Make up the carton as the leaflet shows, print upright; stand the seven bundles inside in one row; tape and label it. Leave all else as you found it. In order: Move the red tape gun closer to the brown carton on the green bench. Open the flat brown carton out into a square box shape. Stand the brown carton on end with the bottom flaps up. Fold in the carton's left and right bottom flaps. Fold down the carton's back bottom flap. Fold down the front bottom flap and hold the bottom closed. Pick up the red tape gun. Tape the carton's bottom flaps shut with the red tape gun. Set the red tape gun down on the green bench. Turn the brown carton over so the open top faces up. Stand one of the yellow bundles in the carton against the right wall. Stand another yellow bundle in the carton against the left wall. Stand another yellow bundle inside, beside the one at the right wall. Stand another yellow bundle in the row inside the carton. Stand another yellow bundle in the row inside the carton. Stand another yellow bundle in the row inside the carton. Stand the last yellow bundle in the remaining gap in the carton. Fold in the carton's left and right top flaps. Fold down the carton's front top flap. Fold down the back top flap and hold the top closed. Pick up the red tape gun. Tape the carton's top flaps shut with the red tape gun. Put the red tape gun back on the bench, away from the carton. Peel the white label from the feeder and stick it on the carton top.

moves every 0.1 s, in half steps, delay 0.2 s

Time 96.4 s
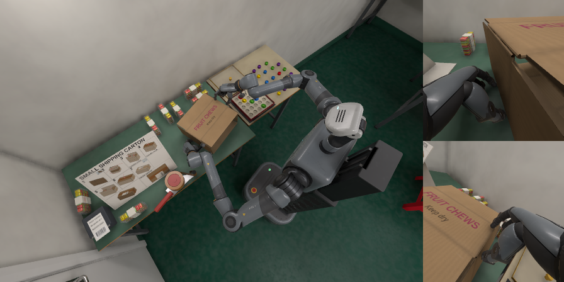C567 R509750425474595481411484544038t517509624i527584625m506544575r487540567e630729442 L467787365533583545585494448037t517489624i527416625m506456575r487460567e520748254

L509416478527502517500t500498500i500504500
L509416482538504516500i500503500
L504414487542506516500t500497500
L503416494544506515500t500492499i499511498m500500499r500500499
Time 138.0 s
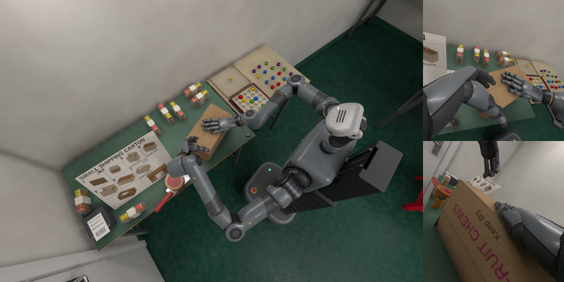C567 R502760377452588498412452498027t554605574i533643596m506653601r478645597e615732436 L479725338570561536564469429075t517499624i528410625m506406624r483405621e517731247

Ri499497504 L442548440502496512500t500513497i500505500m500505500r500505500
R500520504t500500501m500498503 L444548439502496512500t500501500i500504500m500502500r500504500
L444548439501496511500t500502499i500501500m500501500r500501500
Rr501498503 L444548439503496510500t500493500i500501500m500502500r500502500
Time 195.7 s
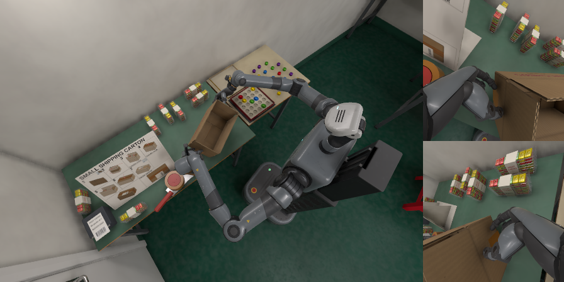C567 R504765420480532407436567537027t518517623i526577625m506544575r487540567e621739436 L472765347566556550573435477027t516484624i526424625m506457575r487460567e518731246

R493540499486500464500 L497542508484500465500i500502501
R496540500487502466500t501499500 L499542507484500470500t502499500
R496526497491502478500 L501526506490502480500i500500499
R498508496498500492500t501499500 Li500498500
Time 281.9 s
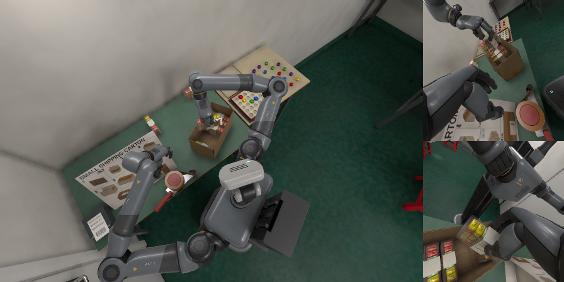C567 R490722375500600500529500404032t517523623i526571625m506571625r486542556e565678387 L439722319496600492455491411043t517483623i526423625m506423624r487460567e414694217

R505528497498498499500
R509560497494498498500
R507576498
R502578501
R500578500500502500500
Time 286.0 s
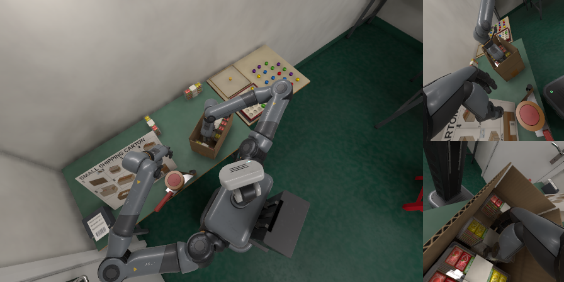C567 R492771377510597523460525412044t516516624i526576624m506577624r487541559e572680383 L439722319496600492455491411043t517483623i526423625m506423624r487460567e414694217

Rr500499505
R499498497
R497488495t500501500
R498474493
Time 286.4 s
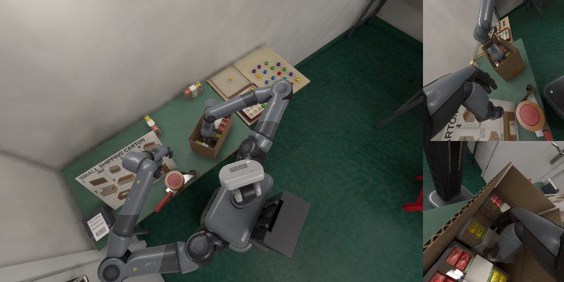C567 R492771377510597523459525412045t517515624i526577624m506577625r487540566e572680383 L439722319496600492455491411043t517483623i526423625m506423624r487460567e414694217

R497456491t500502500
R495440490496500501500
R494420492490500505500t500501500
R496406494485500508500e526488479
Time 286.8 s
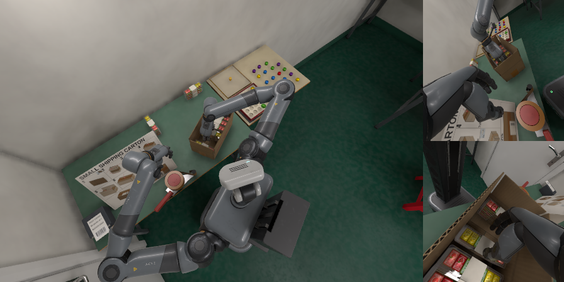C567 R491764375510597522460525412044t517516624i526577624m506577625r487540567e573678382 L439722319496600492455491411043t517483623i526423625m506423624r487460567e414694217

R497402495481500507500
R496404501481504507500
R483426526487520506500
R468450553492540506500
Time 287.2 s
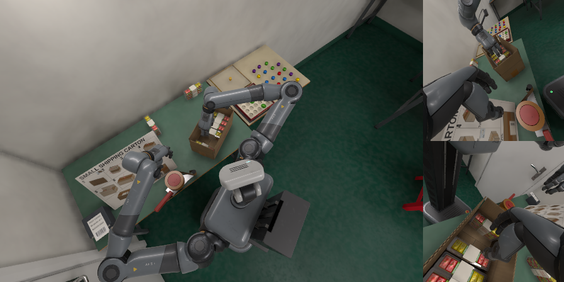C567 R490747373505599513459514410044t517516624i526577624m506577625r487540567e578675378 L439722319496600492455491411043t517483623i526423625m506423624r487460567e414694217

R461480576497552503500
R459500588501560503500
R460512592503562503500
R464516591503560503500
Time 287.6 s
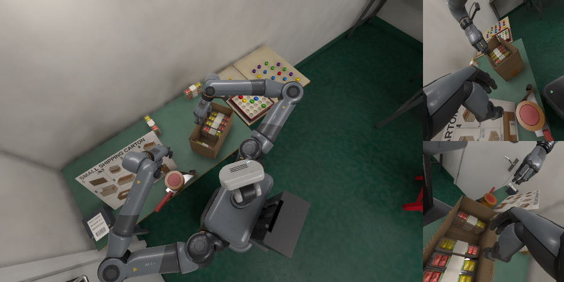C567 R483735386504600506433506426044t517516624i526577624m506577625r487540567e579675377 L439722319496600492455491411043t517483623i526423625m506423624r487460567e414694217

R466520592503560503500
R468524593503560503500
R472526594503560503500
R472526594503560503500
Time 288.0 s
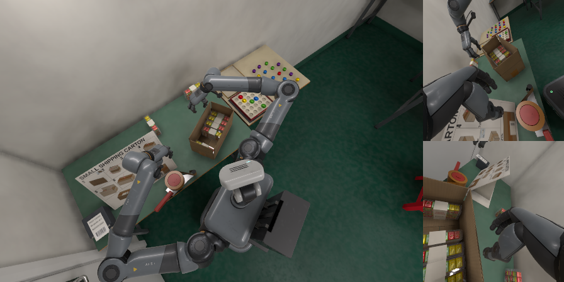C567 R475739406504600505407506464044t517516624i526577624m506577625r487540567e576676380 L439722319496600492455491411043t517483623i526423625m506423624r487460567e414694217

R472528594503560505500
R474528593503560505500
R476528593503562505500
R476526595503562505500
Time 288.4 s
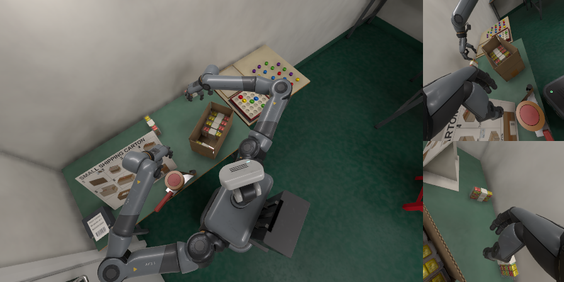C567 R469744426504600503400504509044t517516624i526577624m506577625r487540567e571679384 L439722319496600492455491411043t517483623i526423625m506423624r487460567e414694216

R476526595501564504500
R474524594501566504500
R474520593501566503500
R477520585501564503500e441536521
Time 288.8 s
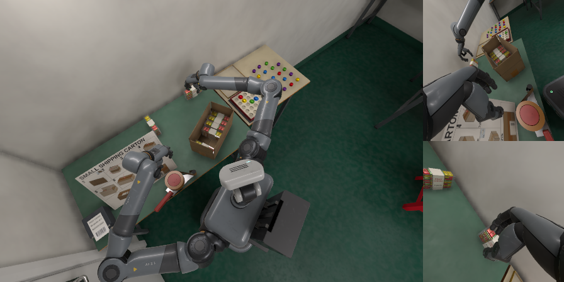C567 R464749446502600501415501553044t517516624i526577624m506577625r487540567e563686390 L439722319496600492455491411043t517483623i526423625m506423624r487460567e414694217

R483544560501546503500e449532515
R490566532501526503500
R496550513502510501500
hold
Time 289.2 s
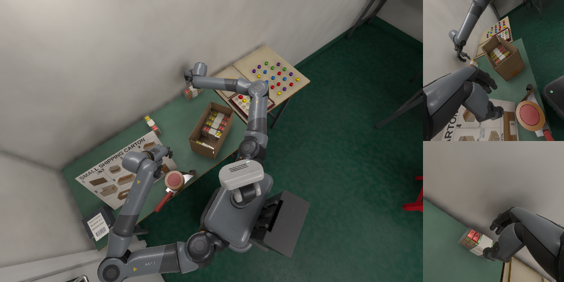C567 R460757462500600499443501582044t517516624i526577624m506577625r487540567e551694394 L439722319496600492455491411043t517483623i526423625m506423624r487460567e414694217

hold
hold
R508516507500494500500t500499500i500501500m500501500
R514530515500488500500
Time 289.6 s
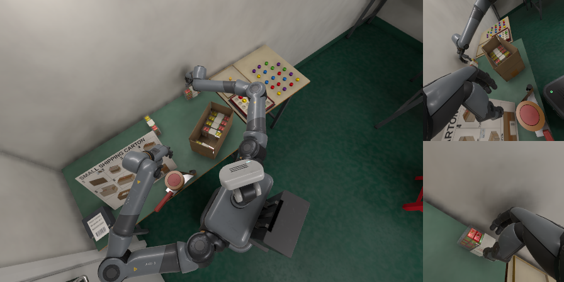C567 R460761463500600500445500583044t517516624i526577624m506577625r487540567e549697395 L439722319496600492455491411043t517483623i526423625m506423624r487460567e414694217

R511534512500490500500
R505532504m500501500
R501530498
R501526498
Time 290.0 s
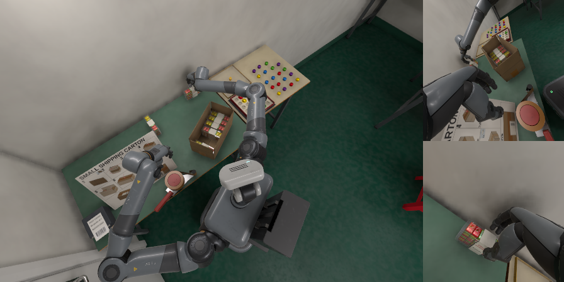C567 R462767465500600500440500580045t517516624i526578624m506577625r487540567e549698395 L439722319496600492455491411043t517483623i526423625m506423624r487460567e414694217

R500516500
hold
hold
hold
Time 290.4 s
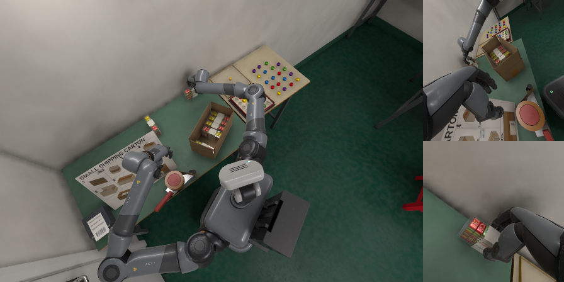C567 R462772465500600500440500580046t517516624i526578624m506578625r487540567e548701395 L439722319496600492455491411043t517483623i526423625m506423624r487460567e414694217

hold
hold
hold
R499500502
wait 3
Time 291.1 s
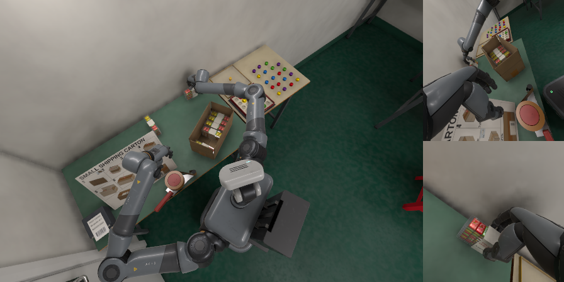C567 R462772465500600500440500580046t517516624i526578624m506578625r487540567e548701395 L439722319496600492455491411043t517483623i526423625m506423624r487460567e414694217

Rt500505500i500496500m500495500
hold
Rt500505500i500496500m500495500
Rt500504500i500496500m500500499
Rt500504500i500496500m500501500
Rt500504500i500501500m500501500
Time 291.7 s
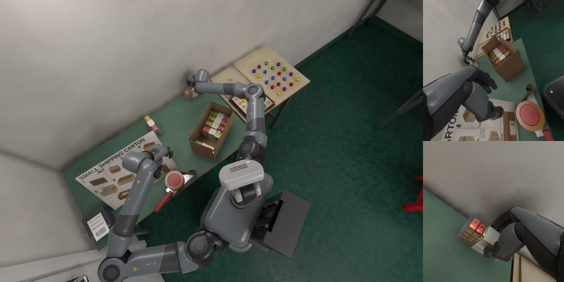C567 R462772465500600500440500580038t517520624i526574624m506574625r487540567e548701395 L439722319496600492455491411043t517483623i526423625m506423624r487460567e414694217

Rt500502500i500499500m500499500
Rt500508498i500495499m500495499r500500498
Rt501514496i499490498m500491497r500500497
Rt501516495i499489498m500491497
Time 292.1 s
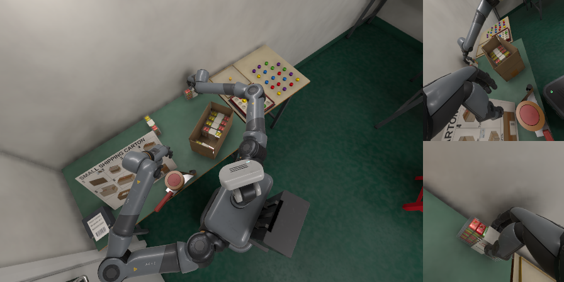C567 R462772465500600500440500580035t517523624i526574625m506575625r487540567e548701395 L439722319496600492455491411043t517483623i526423625m506423624r487460567e414694217

Rt502517496i499489498m500491498r500500497
Rr500500497
hold
Rr500500497
hold
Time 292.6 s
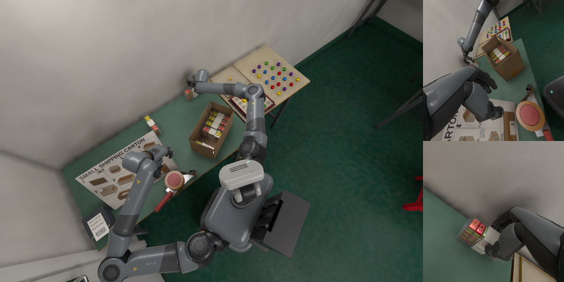C567 R462772465500600500440500580032t517524623i526572624m506573624r487540562e548701395 L439722319496600492455491411043t517483623i526423625m506423624r487460567e414694217

R500482500
R501452498i499491498r500501498
R497428491500490500500
R495420475499474497500
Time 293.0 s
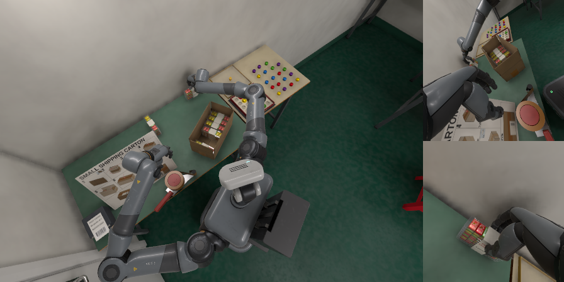C567 R462770465500600500440500580032t517524623i526572624m506572624r487540560e548700395 L439722319496600492455491411043t517483623i526423625m506423624r487460567e414694217

R490424459497456497500r500501498
R491432449493444496500
R494438441492438498500
R497440438492434498500
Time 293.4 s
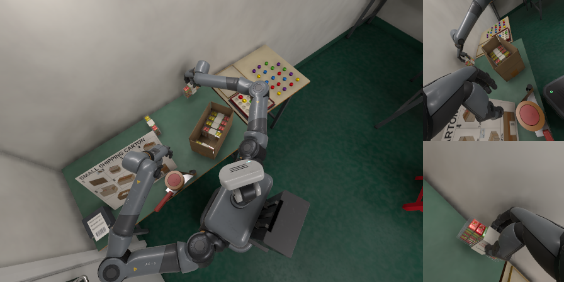C567 R460754459502600499423503563032t517524623i526572624m506572625r487542557e552694394 L439722319496600492455491411043t517483623i526423625m506423624r487460567e414694217

R502440435492434498500
R506442430492434499500e501478496
R510448430492434499500e504484495
R514452429493436502500e500490500
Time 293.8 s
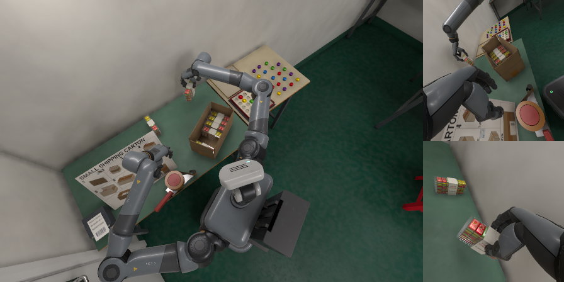C567 R460742445506600496402506520032t517524623i526572624m506572625r487542557e554690393 L439722319496600492455491411043t517483623i526423625m506423624r487460567e414694217

R520456426493436502500
R522456425493434502500
R525460424493434502500
R528464421493436502500
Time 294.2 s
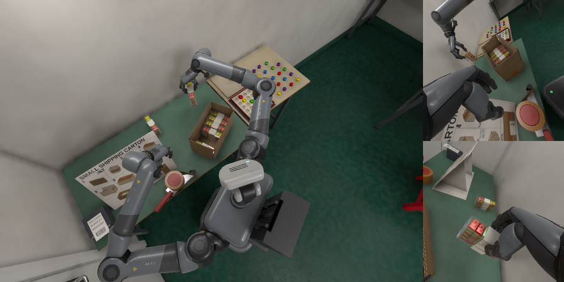C567 R464732429507600495404505471032t517524623i526572624m506572625r487542557e555687392 L439722319496600492455491411043t517483623i526423625m506423624r487460567e414694217

R531468417493436502500
R533474416494434504500
R534478414494434504500
R536480413496436505500
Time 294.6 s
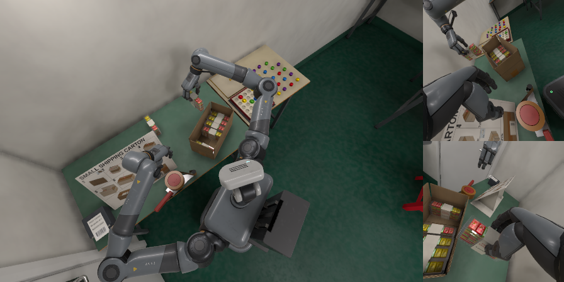C567 R469725415507600495425502434032t517524623i526572624m506572625r487542557e556685391 L439722319496600492455491411043t517483623i526423625m506423624r487460567e414694217

R537484411496436505500
R538490409498436506500
R540494410498436506500
R540498410501438504500
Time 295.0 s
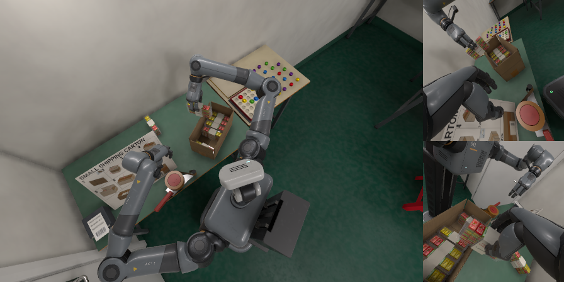C567 R477721394504600496470498405032t517524623i526572624m506572625r487542557e559684390 L439722319496600492455491411043t517483623i526423625m506423624r487460567e414694217

R537502411503440505500
R537508411503440505500
R529506430501454503500
R515502465500478500500
